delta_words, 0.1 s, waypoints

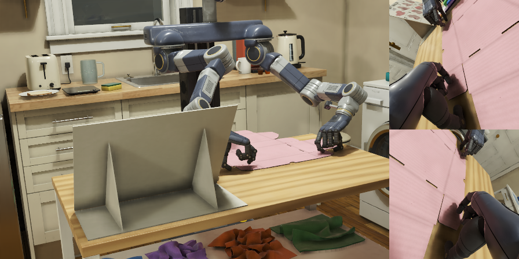R 126 485 1479, 12 98 -12, 97 -9 21, 38, tips 11 8 115, 16 78 109, 6 44 74, -10 41 67, -22 39 60. L 450 493 1610, -3 98 -19, 85 12 51, 29, tips 16 -17 107, 16 -78 109, 6 -44 74, -10 -40 66, -21 -39 59. Base. Camera 494, -1 23 97, 100 5 0

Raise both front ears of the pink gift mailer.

R right 4 down 14 tipaway 1 tipright 2 close 13t505512492i500497499m500500500r500500500l499500500 L right 1 down 4 near 3 tipaway 0 close 6t501496499i500503498m500500501r500500500l499500500 B500500500
